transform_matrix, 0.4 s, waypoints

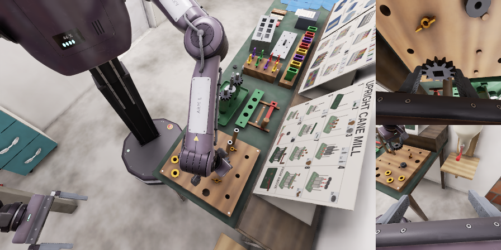R 462 -284 213, 47 67 -57, 82 -57 0, 110. L 519 206 79, -6 45 -89, -99 -14 -1, 59. Base. Camera 680 18 766, -47 20 -86, 53 84 -9
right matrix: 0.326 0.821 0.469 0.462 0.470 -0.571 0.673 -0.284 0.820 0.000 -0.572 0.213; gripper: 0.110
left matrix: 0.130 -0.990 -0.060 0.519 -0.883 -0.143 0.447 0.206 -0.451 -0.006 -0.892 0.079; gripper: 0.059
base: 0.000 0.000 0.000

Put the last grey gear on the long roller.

right matrix: 0.326 0.821 0.469 0.462 0.471 -0.571 0.673 -0.284 0.820 0.001 -0.573 0.213
left matrix: -0.093 -0.995 0.047 0.498 -0.885 0.104 0.454 0.229 -0.456 0.001 -0.890 0.175; gripper: 0.048
